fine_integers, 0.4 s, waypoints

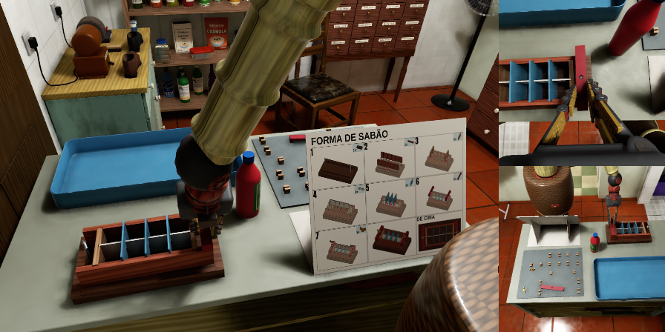R 488 352 119, 40 -9 -91, -23 -97 -1, 21. Base. Camera -14 502 678, 71 -35 -61, -44 -90 1
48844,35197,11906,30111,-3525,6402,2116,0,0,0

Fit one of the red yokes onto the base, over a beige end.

48868,35251,11419,30120,-3509,6423,0,9,-11,0
